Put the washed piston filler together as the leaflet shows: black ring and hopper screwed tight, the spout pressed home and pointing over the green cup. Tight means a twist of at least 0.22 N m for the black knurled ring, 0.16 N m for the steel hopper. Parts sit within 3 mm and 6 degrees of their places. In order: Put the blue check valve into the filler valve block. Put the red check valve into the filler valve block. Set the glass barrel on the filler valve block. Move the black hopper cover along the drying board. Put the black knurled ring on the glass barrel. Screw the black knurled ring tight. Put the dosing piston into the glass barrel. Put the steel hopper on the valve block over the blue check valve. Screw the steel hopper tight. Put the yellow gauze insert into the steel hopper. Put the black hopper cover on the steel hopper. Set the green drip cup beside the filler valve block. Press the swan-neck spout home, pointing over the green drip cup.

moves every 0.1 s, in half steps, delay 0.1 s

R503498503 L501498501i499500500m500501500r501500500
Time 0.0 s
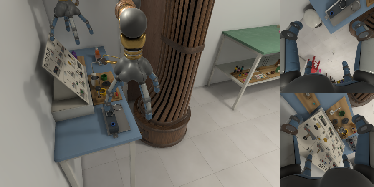C539 R404592497500600500550500414196t500390679i609500679m500609679r391500679e415530600 L495610380500600500450500586195t500610679i610500679m500390679r390500679e489546485

R508502509500508500500t500506500i494500500m500494500r506500500 L514496509500506500500t500494500i494500500m500506500r506500500
R521506519500518500500t500512500i489500500m500489500r511500500 L535494519500514500500t500488500i488500500m500512500r512500500
R538514533500536500500i489500500m500489500r511500500 L558498531500528500500t500488500i488500500m500512500r512500500
R552520547500554500500t500509500i489500500m500489500r511500500 L574502539501544501500t500491500i489500500m500511500r511500500
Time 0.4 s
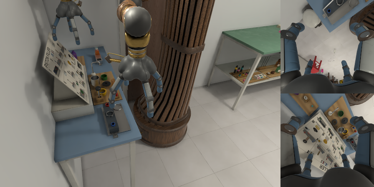C539 R406593498500600500544500410188t500396679i604500679m500604679r396500679e416532602 L499609382500600500454500589188t500604679i604500679m500396679r396500679e491548486

R561526555500562500500t500506500i489500500m500489500r511500500 L590508547501554501500t500494500i489500500m500511500r511500500
R567528560500566500500t500505500i489500500m500489500r511500500e529546550 L601514552501558501500t500495500i489500500m500511500r511500500e559562526
R568530562500566500500t500505500i489500500m500489500r511500500e519526554 L601520552503558500500t500495500i489500500m500511500r511500500e546544525
R563530559501564499500t500507500i489500500m500489500r511500500e515518550 L588520548503558500500t500493500i489500500m500511500r511500500e521520522
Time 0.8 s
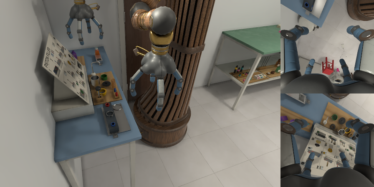C539 R419599509500600499500499400164t500407679i590500679m500590679r410500679e424544613 L518611391500600500492500600163t500593679i589500679m500411679r411500679e502561493

R553530549503554497500t500508500i489500500m500489500r511500500e521524538 L574520542503556500500t500492500i489500500m500511500r511500500e496500515
R540530539501538499500t500508500i489500500m500489500r511500500e519520529 L560518533504554499500t500491500i489500500m500512500r511500500e482488507
R527528524501522499500t500508500i489500500m500489500r511500500e505504520 L543514525503546497500t500491500i488500500m500512500r512500500e477482502
R515522513t500509500i489500500m500489500r511500500e493490510 L528510517501530499500t500491500i488500500m500512500r512500500e477480500
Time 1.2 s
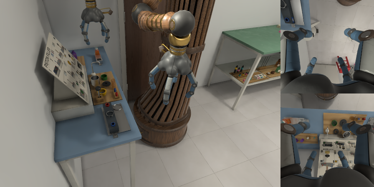C539 R432606521500600499458499409139t500417679i575500679m500575679r425500679e428550624 L536616401500600501540499592138t500583679i575500679m500426679r425500679e504563497

R507514507t500509500i488500500m500488500r512500500e490488501 L515504510501516499500t500491500i488500500m500512500r512500500e482484498
Rt500509500i488500500m500488500r512500500 Lt500491500i488500500m500512500r512500500
Rt500509500i488500500m500488500r512500500 L503500503t500491500i488500500m500512500r512500500
Rt500511500i487500500m500487500r512500500 Lt500489500i488500500m500512500r512500500
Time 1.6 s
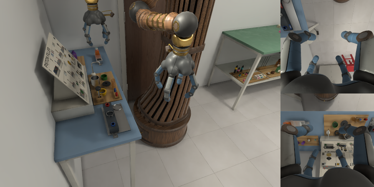C539 R433609522500600500457500410115t500428679i562500679m500562679r438500679e427548626 L539617403500600502550498587113t500572679i561500679m500439679r439500679e501560497

Rt500512500i487500500m500487500r513500500 Lt500488500i487500500m500513500r513500500
Rt500512500i487500500m500487500r513500500 Lt500488500i487500500m500513500r513500500
Rt500513500i487500500m500487500r513500500 L501498501t500487500i487500500m500513500r513500500
R504498501t500513500i487500500m500487500r513500500 Lt500487500i487500500m500513500r513500500
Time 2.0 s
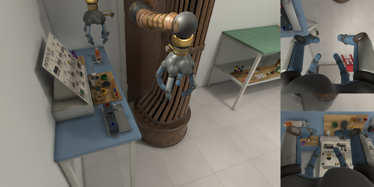C539 R433609522500600500457500410089t500440679i549500679m500549679r451500679e427548626 L539617403501600502549498587087t500559679i548500679m500452679r452500679e501560497

Rt500513499i487500499m500487499r513500499 Lt500487500i487500500m500513500r513500500
R501498501t500513499i486500499m500487499r513500499 L503498503t500487500i493500500m500506500r507500500
Rt500513500i487500500m500487500r513500500 Lt500487499i494500499m500506499r506500499
Rt500512500i489500500m500489500r511500500 Lt500487499i496500499m500504499r504500499
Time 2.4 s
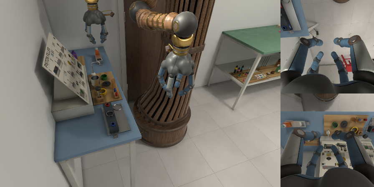C539 R433609522500600500457500410054t500458679i532500679m500532679r468500679e427548626 L539616403501600502549498587055t500541679i534500679m500466679r466500679e501560497

Rt500511500i495500500m500495500r505500500 Lt500495498i489500496m500511496r511500496
Rt500512500i496500500m500496500r505500500 Lt500501500i499500500m500501500r501500500
Rt500504498i491500496m500491496r508500496 Lt500498501i500500501m500500501r500500501
Rt500501500i499500500m500499500r501500500 Lt500487495i486500493m500514493r514500493
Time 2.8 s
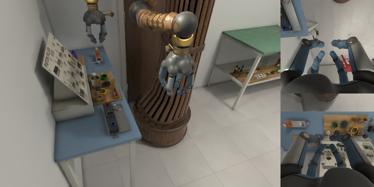C539 R433609522500600500457500410032t500473679i524500679m500524679r476500679e427548626 L539616403501600502549498587042t500534678i528500678m500472678r472500678e501560497

Rt500503500m500499500r501500500 Lt500475488i468500481m500532481r532500481 B501503500
Rt500510496i488500494m500488494r512500494 Lt500500501i503500501m500497501r497500501 B504511500
Rt500522488i470500481m500470481r530500481 B507523500
Rt500501501i502500501m500503501r497500501 B511534500
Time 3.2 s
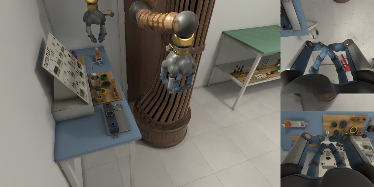C539 R433609521500600499457500410024t500476678i520500678m500520678r480500678e428548624 L539616402501600502549498587008t500517671i511501669m500489669r489501669e501560495

Rt500501500i497500499m500497499r503500499 B514543500
Rt500492506i513502507m500513507r487502507 B516550501
Rt500496503m500509504 B518555501
B519557500
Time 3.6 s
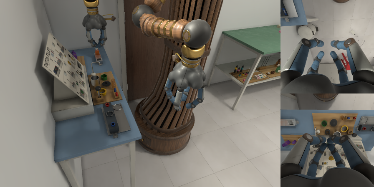C539 R438609497500600500457500410016t500480677i516500676m500516676r484500676e432548604 L545617379501600502549498587040t500530679i529500679m500471678r470500678e506560476

B518557500
Ri502500500 B517556500
B517552500
B515545500
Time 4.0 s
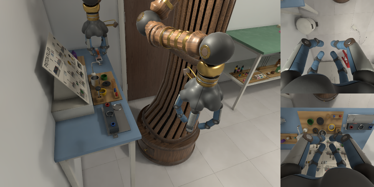C539 R444609472500600500457500410026t500477679i522500679m500523679r478500679e438548579 L550617353501600502549498587040t500530679i530500679m500470679r470500679e511560451

L500498503 B512537501
B509528501
B505517500
hold
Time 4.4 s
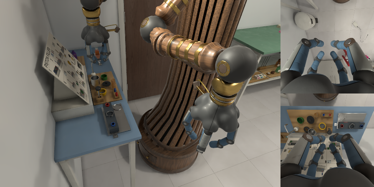C539 R448609455500600500457500410026t500477679i523500679m500523679r478500679e441548561 L554617337501600503549497587040t500530679i530500679m500470679r470500679e515560433

hold
R501498507
hold
hold
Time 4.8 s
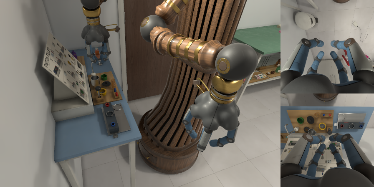C539 R448609457500600500457500410026t500477679i523500679m500523679r478500679e442548560 L554616338501600502549498587040t500530679i530500679m500470679r470500679e515560432

hold
hold
hold
hold
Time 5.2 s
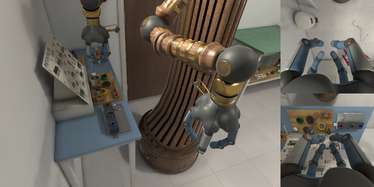C539 R448609455500600500457500410026t500477679i523500679m500523679r478500679e442548559 L554617337501600502549498587040t500530679i530500679m500470679r470500679e515560431

hold
hold
R501508501e499508496 L501508501e499508499
R503522500e499522496 L503522500e499522499
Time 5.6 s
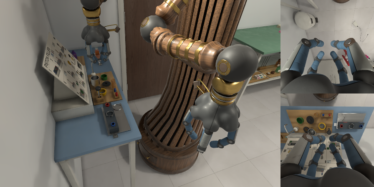C539 R448609456500600500457500410026t500477679i523500679m500523679r478500679e442548560 L554617337501600502549498587040t500530679i530500679m500470679r470500679e515560431

R503534500e499536496 L503536500e499536499
R501544501e500542497 L501546501e500542500
R501552501e503544497 L501550501e501544501
R501546501e501542499 L501544501e500540500
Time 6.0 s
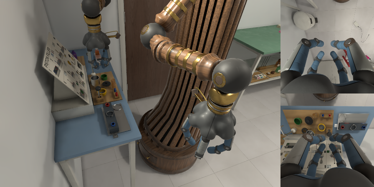C539 R448616456500600500457500410026t500477679i523500679m500523679r478500679e442555560 L554624337501600502549498587040t500530679i530500679m500470679r470500679e516568432

R501540501e500540497 L501540501e500540500
R501538501e500540497 L501538501e500540500
R501536501e497538497 L501538501e499538499
R501536501e497538497 L501538501e499538499
